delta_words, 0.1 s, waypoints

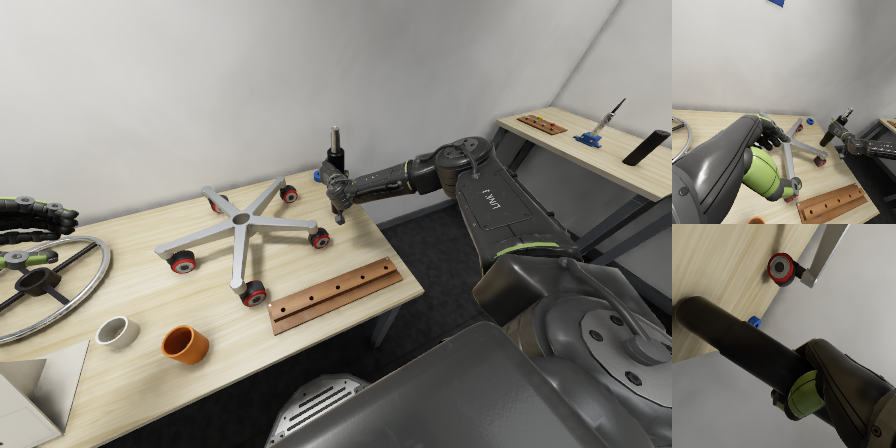R 19 464 667, 49 22 85, -87 14 47, 9, tips 17 29 122, 21 60 124, 5 46 121, -12 50 120, -28 88 110. L -374 231 187, 75 57 33, 40 -1 -92, 58, tips 15 -10 124, 21 -84 126, 4 -84 125, -12 -84 122, -28 -85 109. Base. Head -25 48. Camera 630, 0 74 67, 100 0 0

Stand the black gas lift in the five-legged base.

R left 80 up 66 near 40 tipaway 3 ccw 9 tipright 1 close 9t500524493i499484495m500497498r501499500l500501500 L up 1 near 2 tipaway 0 open 1t500500500m500500500l500500500 B501500500 E505499
